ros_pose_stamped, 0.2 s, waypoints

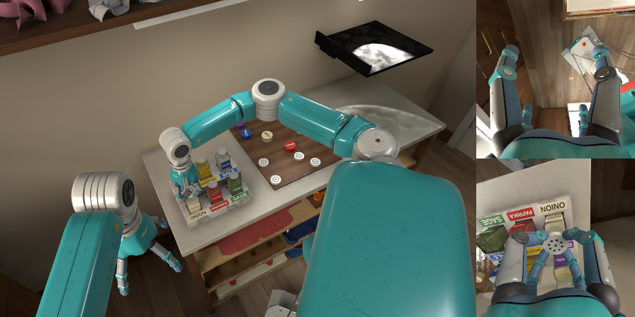R 533 -159 889, 0 -1 -100, 99 -16 0, 33, tips 0 -23 123, 23 0 123, 0 23 123, -23 0 122. L 445 126 1088, 0 0 -100, 0 -100 0, 126, tips 0 73 123, 73 0 123, 0 -73 123, -73 0 123. Base. Camera 153 285 1659, 28 -60 -75, -93 -36 -5
right_pose: {position: {x: 0.5330, y: -0.1594, z: 0.8893}, orientation: {x: 0.760, y: 0.650, z: -0.001, w: 0.003}}
right_gripper: {position: 0.0325}
right_thumb: {thumb_x: 0.0000, thumb_y: -0.0227, thumb_z: 0.1226}
right_index: {index_x: 0.0227, index_y: 0.0000, index_z: 0.1227}
right_middle: {middle_x: 0.0000, middle_y: 0.0232, middle_z: 0.1229}
right_ring: {ring_x: -0.0234, ring_y: 0.0000, ring_z: 0.1225}
left_pose: {position: {x: 0.4448, y: 0.1260, z: 1.0881}, orientation: {x: 1.000, y: 0.000, z: -0.002, w: 0.000}}
left_gripper: {position: 0.1261}
left_thumb: {thumb_x: 0.0000, thumb_y: 0.0727, thumb_z: 0.1231}
left_index: {index_x: 0.0728, index_y: 0.0000, index_z: 0.1231}
left_middle: {middle_x: 0.0000, middle_y: -0.0728, middle_z: 0.1231}
left_ring: {ring_x: -0.0728, ring_y: 0.0000, ring_z: 0.1231}
base: {forward: 0.0000, left: 0.0000, turn_left: 0.000}

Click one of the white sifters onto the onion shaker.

right_pose: {position: {x: 0.5328, y: -0.1587, z: 0.8795}, orientation: {x: 0.760, y: 0.650, z: -0.006, w: 0.005}}
right_gripper: {position: 0.0175}
right_thumb: {thumb_x: 0.0000, thumb_y: -0.0099, thumb_z: 0.1168}
right_index: {index_x: 0.0057, index_y: -0.0010, index_z: 0.1147}
right_middle: {middle_x: 0.0000, middle_y: 0.0048, middle_z: 0.1142}
right_ring: {ring_x: -0.0064, ring_y: -0.0010, ring_z: 0.1145}
left_pose: {position: {x: 0.4448, y: 0.1261, z: 1.0881}, orientation: {x: 1.000, y: 0.000, z: -0.001, w: 0.000}}
base: {forward: 0.0001, left: 0.0000, turn_left: 0.000}
